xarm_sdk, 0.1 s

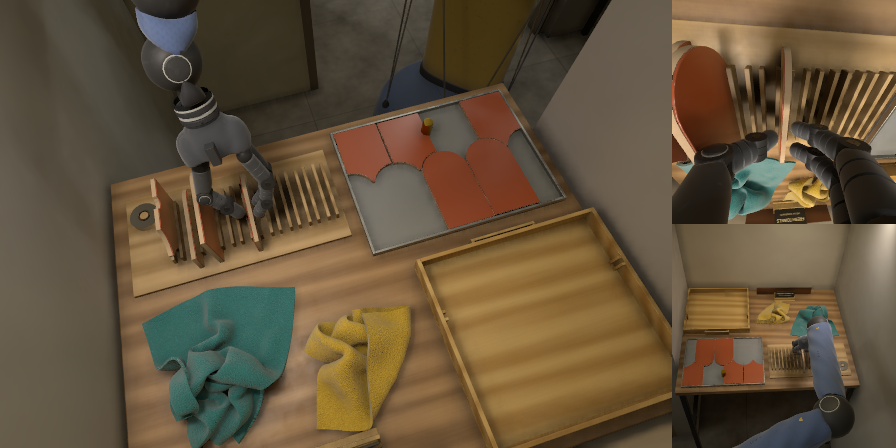R 978 -70 67, 18 34 -92, -74 67 10, 15, tips 0 -19 177, 15 18 178, -15 19 178. Base. Camera 1184 265 711, -36 -25 -90, -52 85 -3
arm.set_servo_cartesian([977.5, -69.8, 66.7, 173.8, 21.9, -134.7])
arm.set_gripper_position(83)
arm.move_thumb(0.0, -19.0, 176.7)
arm.move_index(15.2, 18.0, 178.0)
arm.move_middle(-15.2, 18.5, 178.2)
base.move(0.0, 0.0, 0.0)

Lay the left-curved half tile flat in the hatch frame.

arm.set_servo_cartesian([977.6, -70.1, 55.3, 173.8, 22.0, -134.7])
arm.set_gripper_position(84)
arm.move_thumb(0.0, -19.4, 176.8)
arm.move_index(15.2, 17.9, 178.1)
arm.move_middle(-15.2, 18.4, 178.3)
